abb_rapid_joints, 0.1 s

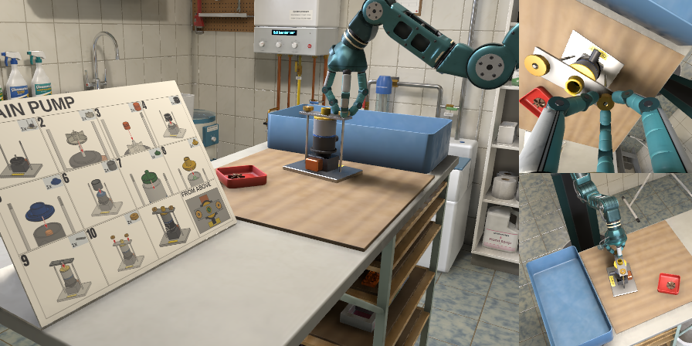R joints -19 38 84 -9 -83 -168, 601 162 177, 0 0 -100, -100 -9 0, 25, tips 0 -21 153, 18 10 153, -18 10 154. Torso joints 811. Base. Camera -91 1160 371, 67 -68 -29, -71 -70 2
MoveAbsJ [-19.2,37.8,84.5,-9.0,-83.2,-168.4], vmax, fine, tool0;
g_MoveTo 24.6;
Set_thumb [0.0,-20.7,152.7];
Set_index [17.7,10.2,153.5];
Set_middle [-17.9,10.3,153.6];
Set_torso [811.0];
Set_base [0.0,0.0,0.0];

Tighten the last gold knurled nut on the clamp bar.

MoveAbsJ [-20.1,38.4,83.1,-14.2,-84.2,-160.6], vmax, fine, tool0;
g_MoveTo 8.4;
Set_thumb [0.0,-15.7,150.7];
Set_index [8.7,5.2,149.5];
Set_middle [-7.9,4.3,148.6];
Set_base [-0.1,0.0,0.0];
